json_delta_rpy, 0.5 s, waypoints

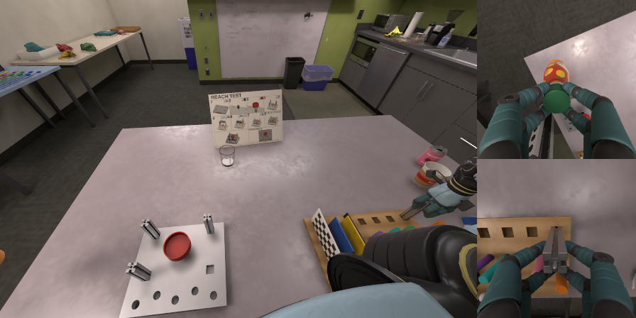R 110 -773 857, 0 0 -100, -36 -93 0, 18, tips 19 -18 131, 19 16 131, -19 6 128, -19 -6 128. L 491 469 1147, 0 0 -100, 74 -67 0, 16, tips 19 16 130, 19 -16 130, -19 -13 130, -19 12 130. Base. Camera 127 -36 1421, 64 -31 -71, -43 -90 0

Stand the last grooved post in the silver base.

{"right": {"position": {"x": 62.4, "y": 48.7, "z": 53.6}, "rotation": {"roll": -0.1, "pitch": -0.2, "yaw": 0.5}, "grip": 0.03, "thumb": {"thumb_x": 0.0, "thumb_y": 12.0, "thumb_z": -4.0}, "index": {"index_x": 0.0, "index_y": -19.0, "index_z": -7.9}, "middle": {"middle_x": 0.0, "middle_y": -9.1, "middle_z": -4.8}, "ring": {"ring_x": 0.0, "ring_y": 9.1, "ring_z": -4.8}}, "left": {"position": {"x": -0.5, "y": 0.0, "z": 1.9}, "rotation": {"roll": -0.1, "pitch": -0.2, "yaw": 0.0}, "grip": 0.00, "thumb": {"thumb_x": -1.2, "thumb_y": -24.9, "thumb_z": -12.9}, "index": {"index_x": 6.0, "index_y": 36.0, "index_z": -24.5}, "middle": {"middle_x": 7.0, "middle_y": 28.0, "middle_z": -17.0}, "ring": {"ring_x": 7.0, "ring_y": -29.0, "ring_z": -18.0}}, "base": {"forward": 0.3, "left": 0.2, "turn_left": 0.0}}
